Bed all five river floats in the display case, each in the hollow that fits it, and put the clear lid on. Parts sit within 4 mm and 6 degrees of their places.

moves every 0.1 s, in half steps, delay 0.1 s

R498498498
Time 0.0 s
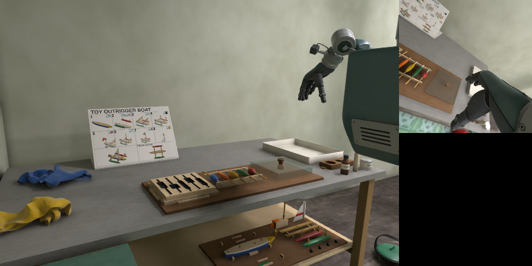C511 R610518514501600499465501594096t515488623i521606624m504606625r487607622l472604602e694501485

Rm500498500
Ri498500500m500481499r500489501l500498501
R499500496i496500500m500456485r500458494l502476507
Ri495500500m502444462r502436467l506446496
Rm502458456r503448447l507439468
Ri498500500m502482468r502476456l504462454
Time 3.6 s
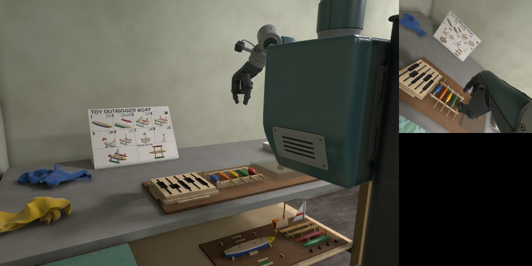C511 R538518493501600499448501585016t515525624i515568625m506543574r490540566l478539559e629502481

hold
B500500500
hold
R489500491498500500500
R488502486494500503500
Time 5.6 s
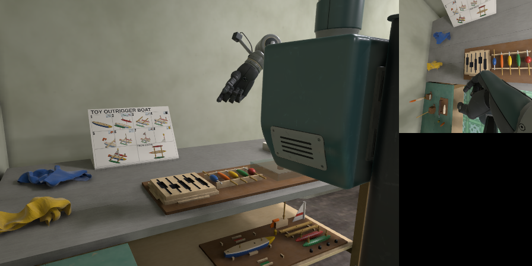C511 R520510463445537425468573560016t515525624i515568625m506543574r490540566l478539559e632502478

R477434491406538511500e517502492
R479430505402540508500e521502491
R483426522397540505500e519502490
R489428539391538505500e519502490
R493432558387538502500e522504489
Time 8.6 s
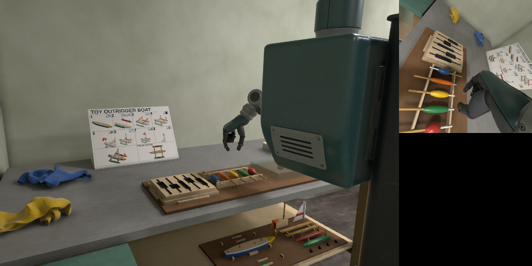C511 R538571527505600506401505491016t515525624i515568625m506543574r490540566l478539559e625515480

R484540468492468499500
R486534470494472501500
R487528472496474501500
R489522474496478503500
R491518479496482503500
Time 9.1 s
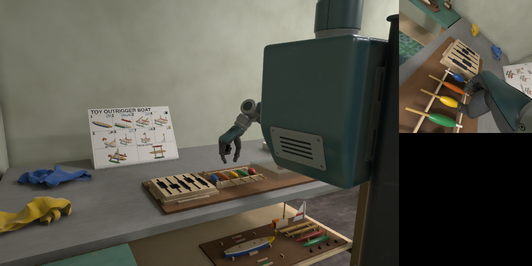C511 R534581519503600501407504464016t515525624i515568625m506543574r490540566l478539559e617522481

R492516481496486501500
R494512485498490502500
R495506489498494502500
hold
hold
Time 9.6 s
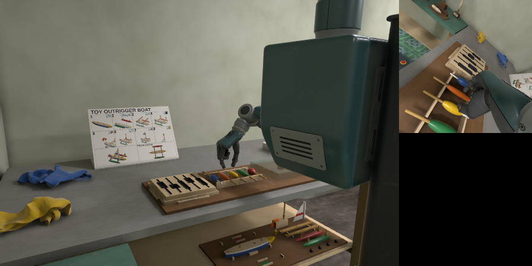C511 R533584516501600498411500455016t515525624i515568625m506543574r490540566l478539559e614525480

hold
R500506498
R500514498
R500522498
R500526498
R500526498502502500500
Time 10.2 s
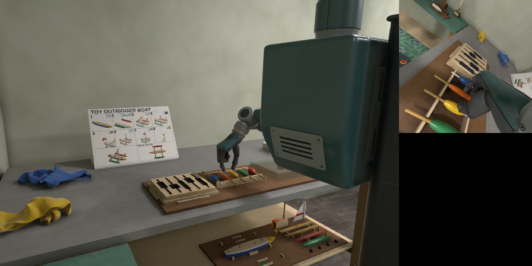C511 R533588516501600498411500455016t515525624i515568625m506543574r490540566l478539559e614526480

R500524498
R502526496t499500500
R500530496
R500532496
Rt498499501
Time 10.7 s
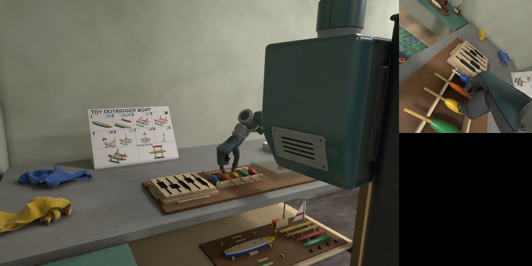C511 R533590517501600500410501456016t516525623i515568625m506543574r490540566l478539559e613528480

hold
Rt497499502
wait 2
Rt496499501
hold
R502536496
R502544496496498501500t496499501
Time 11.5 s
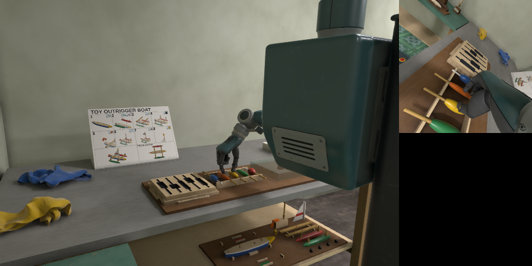C511 R533589516502600500410502456016t516525624i515568625m506543574r490540566l478539559e612528480

R503554494t495499501
R503562494496498503500
R505566495494496503500
R505566495t494499501
hold
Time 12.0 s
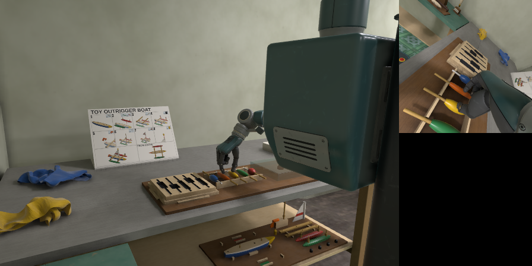C511 R533589516502600500411502455016t516525625i515568625m506543574r490540566l478539559e611528480

R495504505500500500500t494498501i500501501
hold
R494504501497500506500
R503502492t502501499i499501500
hold
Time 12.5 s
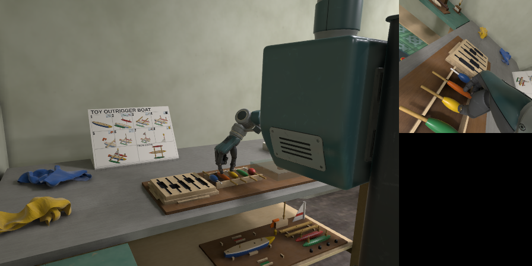C511 R531590518503600500411503455021t511521626i516570626m506543574r490540566l478539559e611528481

Rt504503498
Rt505503499i500499499
Rt505504499
hold
Rt503504500
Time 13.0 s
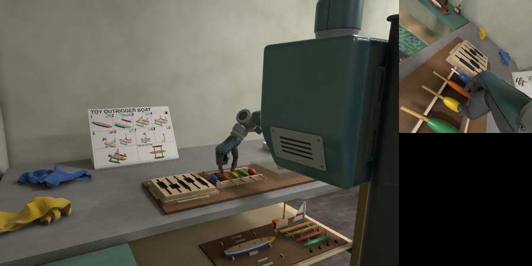C511 R532590518502600500411502455020t514522624i515570625m506543574r490540566l478539559e611528480

Rt502504500
Rt502505500
hold
hold
Rt501505499
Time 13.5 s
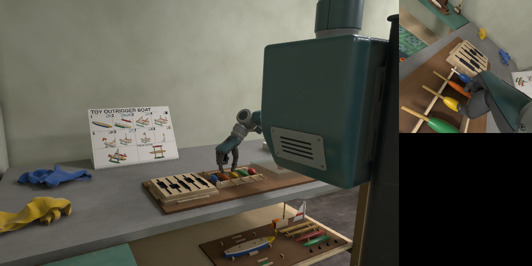C511 R532590518502600500411502455018t516523624i515569625m506543574r490540566l478539559e611528480

hold
Rt500505499
hold
R499502494
R499510490
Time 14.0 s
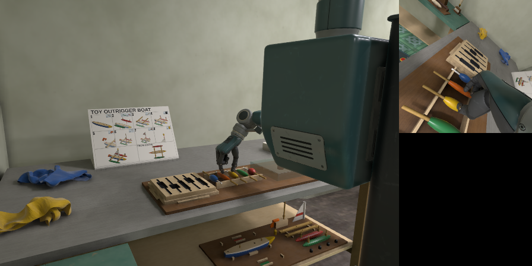C511 R532590518503600500411502455018t516523624i515569625m506543574r490540566l478539559e611528480

R501518488498500504500t500505500
R504522486498498504500i500500501
R504526484498498504500i500501501
R504526484t502509499
Rt502511499
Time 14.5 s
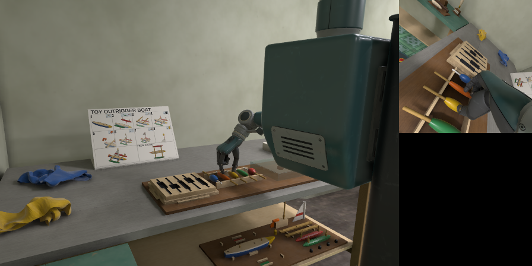C511 R532590517499600500411499455021t513520625i515569625m506543574r490540566l478539559e613529480

Rt504511499
Rt505512499
Rt506513498
hold
R499528488t507514498
R500536486497498496500t507514497i501502501
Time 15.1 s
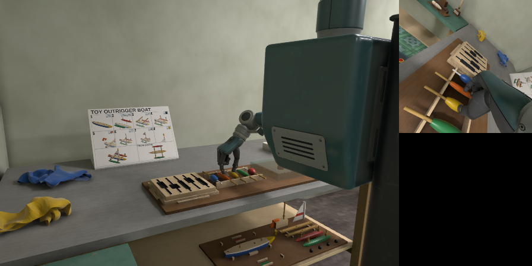C511 R533590517499600500411499455021t513521625i515569625m506543574r490540566l478539559e613529479

R498546486t507515497i500502501
R498552484497496494500t507516497
R500556482497496492500
Rt507519496
R502556484t508520496
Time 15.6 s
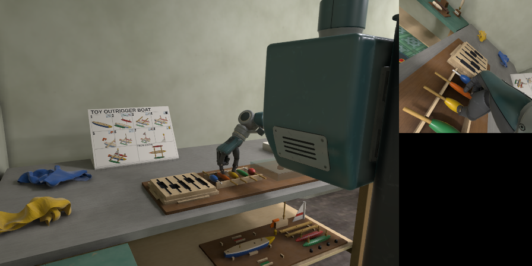C511 R532590516499600499411499454022t513518625i515568625m506543574r490540566l478539559e612529480

Rt508522496i501504502
Rt508523496i501505502
Rt508524495
Rt508525495
Rt507526494i500506502
Rt505516498i500502502
Rt502507499i500498501
Rt501504500i500497501
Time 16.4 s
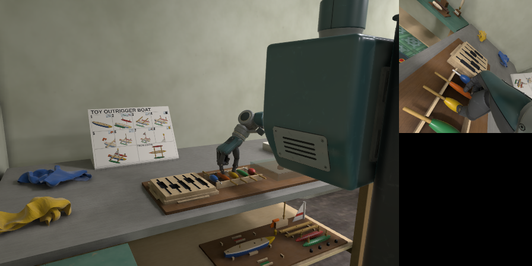C511 R532590516499600499411499454022t515519625i515568625m506543574r490540566l478539559e612530480

Ri500497501
Rt500504500i500498501
Rt500505499i500499501
Rt500504499i500498501
hold
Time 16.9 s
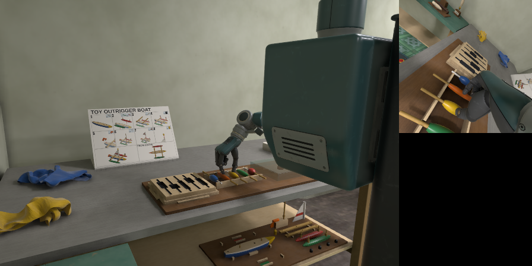C511 R531590516499600499411499454025t514512625i516560624m506543574r490540566l478539559e611530480

Rt502504500i500502502
Ri499504503
Ri499504503
Ri499502502
Rt500506500i499504501
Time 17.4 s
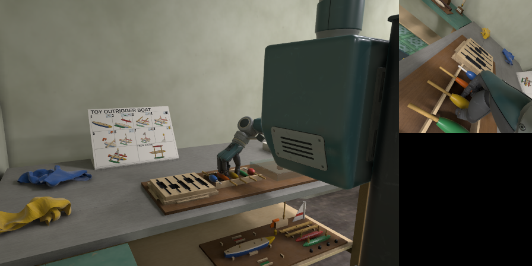C511 R533597515502600498411501454019t515512624i517549624m506543574r490540566l478539559e611532479

Rt501511500i500501500m500500498r500500498l501500499
Ri500501500m500500497r500500497l501500497
Ri500501500m500500497r500500497
Rm500500497r500500497l500500497
Rm500500497r500500497l500500498
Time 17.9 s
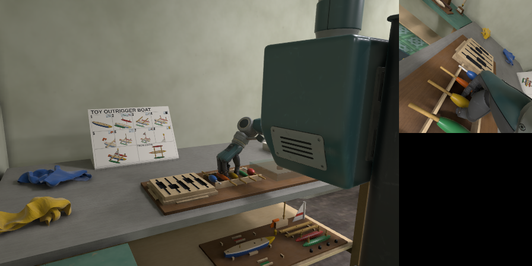C511 R533598515502600498411501454016t515515624i517549624m506543572r490540563l479539557e611532479

Rm500500497l500500498
Rm500500497r500501498l500501498
hold
Rm500501498
Rr500501499
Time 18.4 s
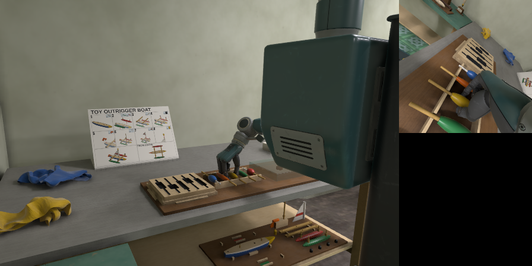C511 R533598515502600498411501454015t515516625i517549624m506544567r490541560l479540554e611532479

hold
hold
hold
hold
hold
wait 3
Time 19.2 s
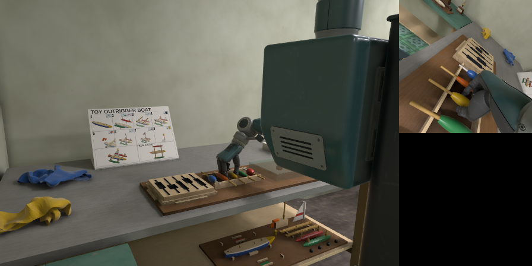C511 R533598515502600498411501454014t515518624i517549624m506544566r490542559l479540554e611532479

hold
Rt500508499i500497500
hold
hold
hold
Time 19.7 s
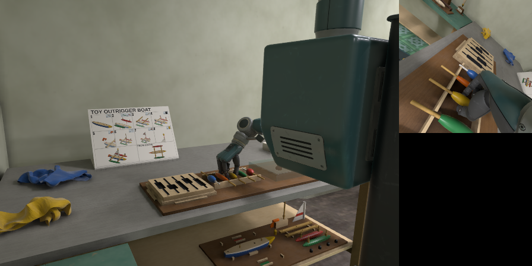C511 R533598515502600498411501454011t515519624i517547624m506544566r490542559l479540554e611532479

hold
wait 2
R497492496
R497486496
R497472496
R494460497t501506499i501497499
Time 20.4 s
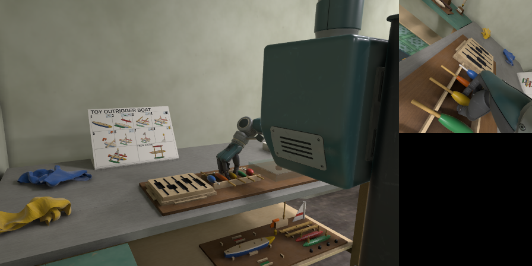C511 R533597515502600498411501453009t515521624i517547624m506544566r490542559l479540554e612532479

R491462495t500504500e497480508
R481472492i500497499
R462486481
R441494471t500503500i500497499
R422500462t501504500i501496499
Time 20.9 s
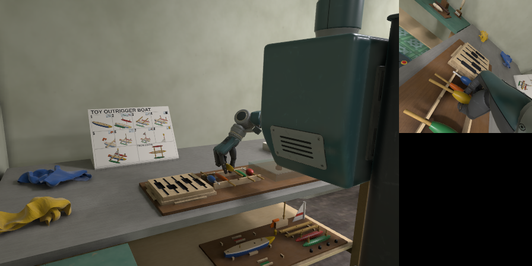C511 R528590513502600498412501453005t515525624i518546624m506544566r490542559l479540554e610528480

R413500457
R407500454t501505499i501495498e435504504
R407502454500500500500i500498499e427502503
R405500456e424506497
R403508452498500500500t500511498i500498499e418508492
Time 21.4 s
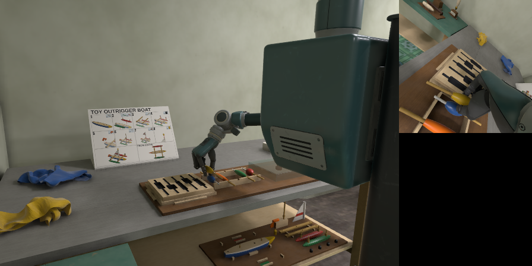C511 R506589503503600498412501453007t515521625i518543623m506544566r490542559l479540554e595529481

R405500454t501509499
R407498454
R409500454
R411500457
R418502460
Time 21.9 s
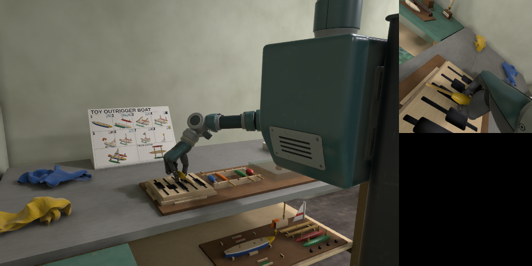C511 R480591491503600497412501453006t514523624i518544623m506544566r490542559l479540554e573531477

R430502465
R451504474
R472502482e467496486
R489502493e483494494
hold
